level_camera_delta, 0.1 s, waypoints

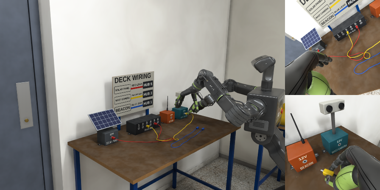R 361 591 1930, -64 77 6, 9 0 100, 2, tips 17 35 124, 16 60 125, 7 45 63, -10 42 56, -22 42 51. L 267 410 1454, 0 100 -1, 81 -1 -59, 96, tips 15 12 123, 21 -106 124, 4 -106 125, -13 -107 122, -28 -104 102. Base. Camera 692, 0 23 97, 100 0 0

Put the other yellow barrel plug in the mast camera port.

R500500501500499499498t499506498i501494498m500500500r500500500l501500500 L500500501501500500500 B493446501
